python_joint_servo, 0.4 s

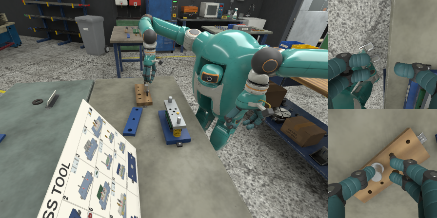R joints 90 88 -70 134 101 -83 40, 338 -255 128, 1 2 -100, 90 43 2, 20, tips 0 -19 146, 12 19 147, -12 18 147. L joints 96 100 -73 126 -72 87 21, 347 330 176, 0 -1 -100, 89 -45 0, 30, tips 0 24 130, 12 -23 131, -12 -23 131. Torso joints 470. Base. Camera 834 517 553, -51 -65 -57, -80 60 3
right.servo_j([1.565, 1.542, -1.221, 2.334, 1.756, -1.444, 0.701])
right.gripper.move(0.020)
right.move_thumb(0.000, -0.019, 0.146)
right.move_index(0.012, 0.019, 0.147)
right.move_middle(-0.012, 0.018, 0.147)
left.servo_j([1.673, 1.746, -1.278, 2.205, -1.254, 1.520, 0.375])
left.gripper.move(0.030)
left.move_thumb(0.000, 0.024, 0.130)
left.move_index(0.012, -0.023, 0.131)
left.move_middle(-0.012, -0.023, 0.131)
torso.move(0.470)
base.move(0.000, 0.000, 0.000)

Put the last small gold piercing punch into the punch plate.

right.servo_j([1.438, 1.772, -1.248, 2.336, 1.731, -1.361, 0.615])
left.servo_j([1.673, 1.745, -1.278, 2.204, -1.255, 1.521, 0.375])
left.move_middle(-0.012, -0.024, 0.131)
